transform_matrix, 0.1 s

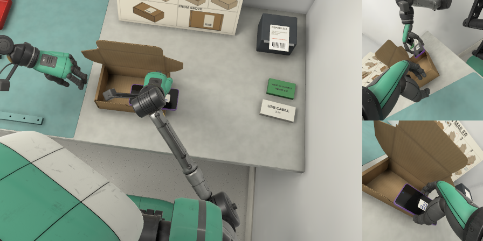R 454 -52 901, 0 0 -100, 100 1 0, 65, tips 15 7 125, 23 87 126, 7 87 125, -10 42 56, -22 41 51. L 457 192 902, 3 -20 -98, -3 98 -20, 32, tips 15 -23 124, 24 -70 125, 6 -70 125, -10 -40 66, -22 -39 60. Base. Camera 49 -169 1829, 34 2 -94, 14 -99 3
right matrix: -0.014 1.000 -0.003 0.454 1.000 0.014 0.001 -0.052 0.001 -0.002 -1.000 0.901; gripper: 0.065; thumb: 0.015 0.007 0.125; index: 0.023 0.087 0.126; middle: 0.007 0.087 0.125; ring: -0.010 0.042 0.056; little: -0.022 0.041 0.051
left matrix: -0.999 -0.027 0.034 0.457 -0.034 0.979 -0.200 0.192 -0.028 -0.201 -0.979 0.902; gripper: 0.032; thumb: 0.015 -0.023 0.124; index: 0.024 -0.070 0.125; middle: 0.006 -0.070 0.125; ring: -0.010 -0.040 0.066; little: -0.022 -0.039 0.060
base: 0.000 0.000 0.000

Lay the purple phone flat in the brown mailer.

right matrix: -0.008 1.000 -0.002 0.469 1.000 0.008 0.000 0.003 0.000 -0.002 -1.000 0.902; gripper: 0.050; thumb: 0.016 0.030 0.123; index: 0.023 0.074 0.125; middle: 0.007 0.076 0.124; ring: -0.010 0.041 0.057; little: -0.021 0.040 0.052
left matrix: -0.999 -0.027 0.034 0.456 -0.034 0.979 -0.201 0.193 -0.028 -0.202 -0.979 0.902; index: 0.023 -0.070 0.125; middle: 0.007 -0.070 0.126; little: -0.021 -0.039 0.060
